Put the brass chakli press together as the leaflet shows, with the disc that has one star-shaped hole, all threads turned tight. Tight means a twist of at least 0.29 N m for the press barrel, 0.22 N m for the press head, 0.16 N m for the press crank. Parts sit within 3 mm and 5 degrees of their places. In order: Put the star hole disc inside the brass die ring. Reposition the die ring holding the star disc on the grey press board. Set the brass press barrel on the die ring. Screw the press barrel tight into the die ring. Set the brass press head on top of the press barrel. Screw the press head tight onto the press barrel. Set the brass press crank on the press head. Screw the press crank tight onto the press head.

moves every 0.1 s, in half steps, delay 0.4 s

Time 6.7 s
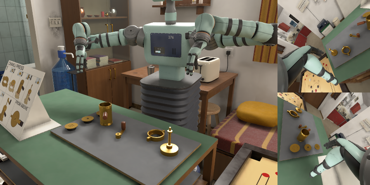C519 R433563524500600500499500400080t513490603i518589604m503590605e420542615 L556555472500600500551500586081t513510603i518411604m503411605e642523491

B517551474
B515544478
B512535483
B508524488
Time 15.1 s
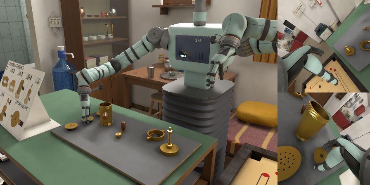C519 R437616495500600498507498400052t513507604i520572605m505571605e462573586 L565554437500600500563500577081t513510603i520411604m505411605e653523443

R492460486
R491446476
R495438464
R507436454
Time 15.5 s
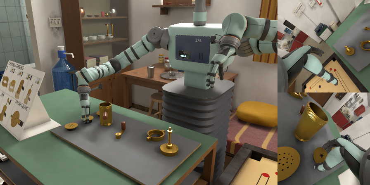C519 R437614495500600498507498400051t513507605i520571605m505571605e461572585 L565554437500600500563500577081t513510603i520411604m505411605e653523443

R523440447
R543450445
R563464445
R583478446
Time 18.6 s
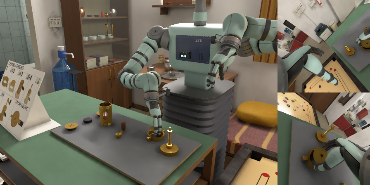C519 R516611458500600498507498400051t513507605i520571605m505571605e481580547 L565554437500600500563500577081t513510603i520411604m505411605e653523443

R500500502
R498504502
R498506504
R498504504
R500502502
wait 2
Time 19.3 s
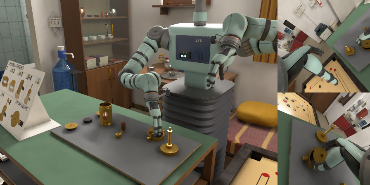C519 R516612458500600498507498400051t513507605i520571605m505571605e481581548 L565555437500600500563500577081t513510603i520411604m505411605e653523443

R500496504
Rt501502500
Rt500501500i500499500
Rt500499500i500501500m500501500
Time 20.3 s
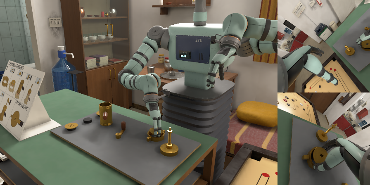C519 R516613458500600498507498400054t513506605i520573605m505572605e481581548 L565554437500600500563500577081t513510603i520411604m505411605e653523443

hold
hold
hold
Rt500495500i500506500m500506500
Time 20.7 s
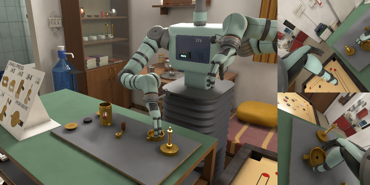C519 R516613458500600498507498400063t513501605i520577605m505577605e481581548 L565554437500600500563500577081t513510603i520411604m505411605e653523443

Rt500490499i500510500m500511500
Rm500509500
hold
Ri500501500
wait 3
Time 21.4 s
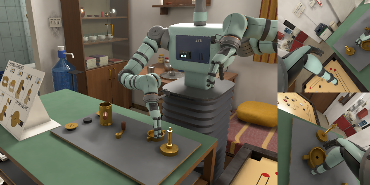C519 R516613458500600498507498400080t513492604i520587605m505587605e481581548 L565554437500600500563500577081t513510603i520411604m505411605e653523443

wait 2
R500498502
R500500504502500500500
R500504504
R500508504
R500508504502500500500
R498506504
R498504504
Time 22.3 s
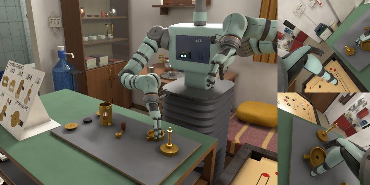C519 R516613458500600499507499400080t513491604i520588605m505587605e482581548 L565554437500600500563500577081t513510603i520411604m505411605e653523443

R500500502
hold
hold
hold
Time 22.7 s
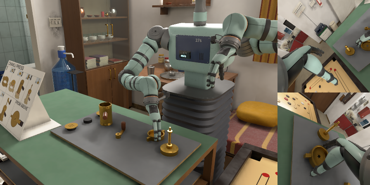C519 R515615458500600500507500400080t513491604i520588605m505587605e482581548 L565554437500600500563500577081t513510603i520411604m505411605e653523443

Rt500508501i500494501m500495500
Ri500489501m500489500
Rt500507501i500490500
Rt500505500i500498499m500495500
Rt500501500i500502500m500500499
Rt500514501i499496501m500494500
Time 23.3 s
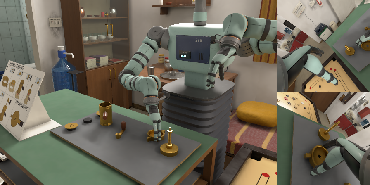C519 R516616458500600500507500400072t513497604i520581606m505582605e482581548 L565554437500600500563500577081t513510603i520411604m505411605e653523443

Rt501528499i499487501m500486499
Rt502538495i499481500m500481498
R500494504500502500500m500481497
R498488504500506500500t502537493i499482499m500480496
R494482504498516500500
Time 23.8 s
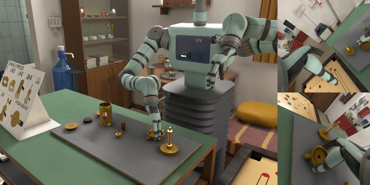C519 R516616458500600500507500400063t513502605i520578606m505577605e482581548 L565554437500600500563500577081t513510603i520411604m505411605e653523443

R488480506500530502500m499480497
R484480508500548500500t502536494m499481497
R478484508500564500500t502532496i498485500m500483498
R474490511500574502500t502528497i498487500m500485498
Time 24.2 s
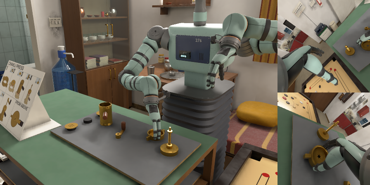C519 R515614459500600500501500400062t513502605i521577606m506577605e482582548 L565555437500600500563500577081t513510603i520411604m505411605e653523443

R474494513500578502500t502525498i499488500m500487498e542516483
R472496511500580502500t501523499i499489501m500487499e548512477
R472496511500580502500t501522499i499490501m500488499e566518477
R476500511500570502500e570518478
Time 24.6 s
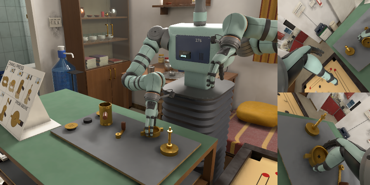C519 R510612460501600500457501410062t513502605i520577606m505577605e489586547 L565554437500600500563500577081t513510603i520411604m505411605e653523443

R482504510500558502500t501528498i499487500m500486498e554508481
R488506508500542502500t501535495i499483499m500482497e530498483
R492504506500524502500t502537494i499482499m500481497e508494488
R496504504500510502500
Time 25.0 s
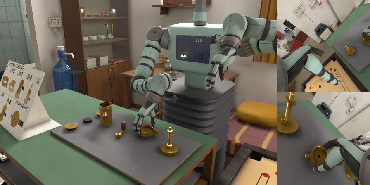C519 R504612462501600500414501448063t513502605i520577606m505577605e502590543 L565555437500600500563500577081t513510603i520411604m505411605e653523443

R498504502t502536494
R498502502t501534495i499484500m500483497
R500500504t501533496
R500498504t501532496i499485500
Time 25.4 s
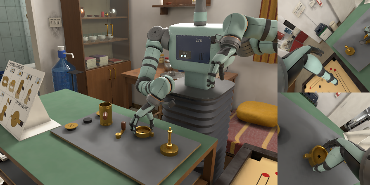C519 R502614463500600500405500468062t513502605i520577606m505576605e505590540 L565555437500600500563500577081t513510603i520411604m505411605e653523443

Rt501531496m500484498
hold
hold
R500496502t500516500i499493501m500492500
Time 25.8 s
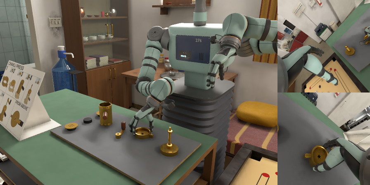C519 R502615463500600500405500468062t513502605i520577606m505577605e505590541 L565554437500600500563500577081t513510603i520411604m505411605e653523443

Rt500499500i500500501m500499500
Ri500501500m500501500
Rt500499500i500501500m500501500
Rt500499500i500502500m500502500
Rt500498500i500503500m500502500
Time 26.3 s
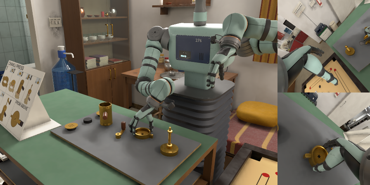C519 R502615462500600500405500468065t513501605i520578606m505578606e505589541 L565554437500600500563500577081t513510603i520411604m505411605e653523443

Rt500494500i500506500m500507500
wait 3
R500498504
hold
hold
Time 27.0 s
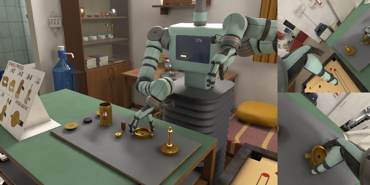C519 R502615462500600500405500468079t513494604i520586605m505585606e505589541 L565555437500600500563500577081t513510603i520411604m505411605e653523443

R500488502t500503500i500498500m500498500 L488496508502496504500
R496478504500498500500t500504501i500499500m500499500 L472496513506490508500
R486466510500490500500t500515502i499493501m500493500 L450498521512484516500
R474454519500478500500t500501500i500498500m500497500 L433504531517476524500
R457444531500460498500t500511501i500494501m500494500e427490534 L421516542519468534500
R437438543500446498500t500494498i500501499m501501499e387476552 L419528550519462542500
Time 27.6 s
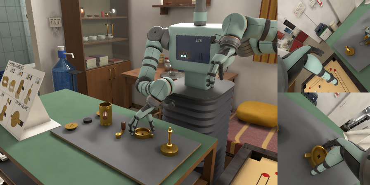C519 R502614463500600500405500468077t513495605i520584606m505585606e505590541 L563554437498600502561500579081t513510603i520411604m505411605e650524441

R425438554500434500500t500505500i500497500m500495499e372462573 L435550555517460544500
R423442556500428500500t500493499i500503499m500502500 L455566555515460544500
R441454543500442498500t500495499 L479558542509470536500
R461468529500462498500 L495542530505482524500e490572512
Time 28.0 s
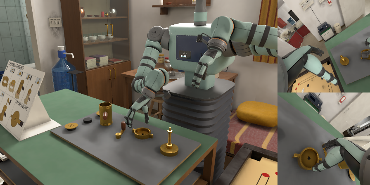C519 R495604467500600500415500447063t513504606i520579606m505580606e490587548 L547557444476596512544500590081t513510603i520411604m505411605e635531436

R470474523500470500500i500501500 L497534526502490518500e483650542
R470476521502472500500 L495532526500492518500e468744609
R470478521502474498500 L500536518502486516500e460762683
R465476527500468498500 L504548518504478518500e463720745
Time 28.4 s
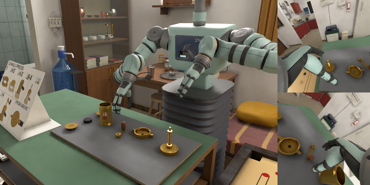C519 R480593477500600500448500415070t513499605i520581605m505581605e471580563 L538570454447584510520500598081t513510603i520411604m505411605e629547436

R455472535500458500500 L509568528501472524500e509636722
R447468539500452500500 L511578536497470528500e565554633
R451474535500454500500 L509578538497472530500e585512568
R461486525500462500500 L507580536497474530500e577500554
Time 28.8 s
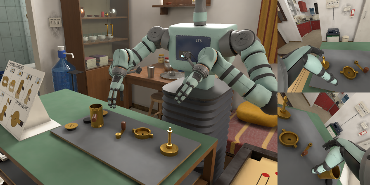C519 R473589481500600501468500405072t513497604i520582605m505581605e465575571 L536578458436576508512499599081t513510603i520411604m505411605e621598472

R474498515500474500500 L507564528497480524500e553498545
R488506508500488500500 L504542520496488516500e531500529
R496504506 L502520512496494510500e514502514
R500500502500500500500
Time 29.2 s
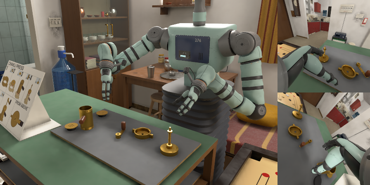C519 R462583490500600500502500400072t513497604i520582605m505581605e461570579 L537594466421561492490499599081t513511603i520411604m505411605e636605495

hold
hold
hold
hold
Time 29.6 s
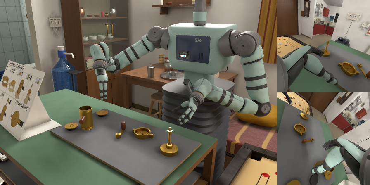C519 R459585491500600500510500401072t513497604i520582605m505581605e461571580 L538602469416551484482500598081t513510603i520411604m505411605e640605499

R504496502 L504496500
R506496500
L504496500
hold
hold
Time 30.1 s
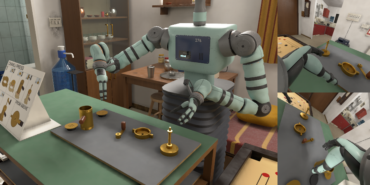C519 R460585491500600500510500401072t513497604i520582605m505581605e461571580 L538602469416552484482500598081t513510603i520411604m505411605e641605499

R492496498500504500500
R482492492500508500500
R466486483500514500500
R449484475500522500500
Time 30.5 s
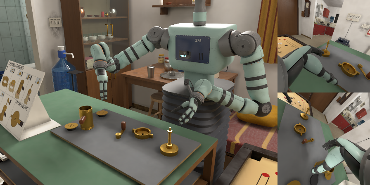C519 R460584491500600500510500401072t513497604i520582605m505581605e461571579 L538602469416552484482500598081t513510603i520411604m505411605e641605499

R439488471500526502500
R439492469500526502500e501490464
R451500477500522502500
R466506485500516502500
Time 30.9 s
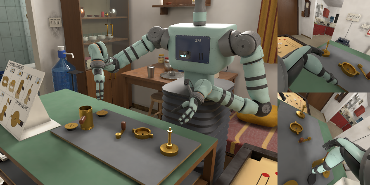C519 R454583488501600500502500400072t513497604i520582605m505581605e460568576 L538602469416552484482500598081t513510603i520411604m505411605e641605499

R484508492498508502500
R496508498
hold
hold
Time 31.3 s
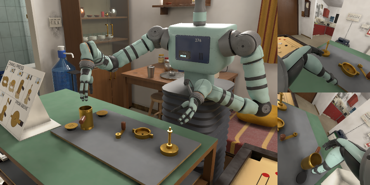C519 R442583482501600501484501401072t513497604i520582605m505581605e460567570 L538602469416552484482500598081t513510603i520411604m505411605e641605499

hold
R502502500500498500500
R502510500500496500500
R502520502500494500500
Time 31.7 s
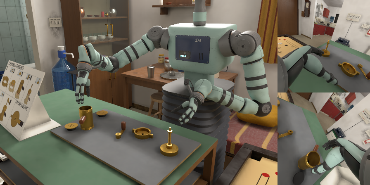C519 R440585481500600500482500402072t513497604i520582605m505581605e460567570 L538602469416552484482500598081t513510603i520411604m505411605e641605499

R502528502500492500500
R502532500500490500500
R502530500500492502500
R502526502
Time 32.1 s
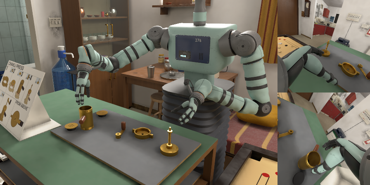C519 R440587481500600500484500401072t513497604i520582605m505581605e461569570 L538602469416552484482500598081t513510603i520411604m505411605e641605499

R502520502500498500500
R502512500
R502506500
hold
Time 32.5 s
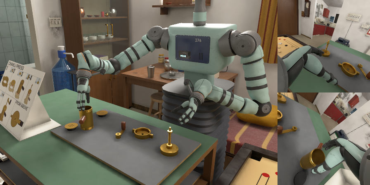C519 R440594481500600500490500400072t513497604i520582605m505581605e463572570 L538602469416552484482500598081t513510603i520411604m505411605e641605499

hold
hold
Rt500506500i500495500m500495500
Rt500512500i500489500m500489500
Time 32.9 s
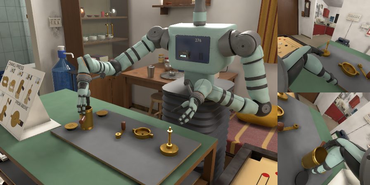C519 R440597481500600500491500400072t513497604i520582605m505581605e463573570 L538602469416552484482500598081t513510603i520411604m505411605e641605499

Rt500512500i500489500m500488500
Rt500504500i500499500m500499500
Rt501513499i499495500m500495499
Rt501527496i499488500m500488498
Rt502536491i499482498m500482496
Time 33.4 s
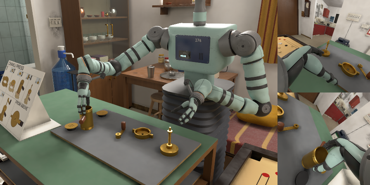C519 R440597481500600500491500400054t513506605i520573605m505573606e463573570 L538602469416552484482500598081t513510603i520411604m505411605e641605499

Rt502534492
R502492500t503536490i498479497m500479495
R504484500i498480497m500480495
R512468498500502500500t502532492i498483498m500482496
R526452495500504500500t502527494i499486498m500486497
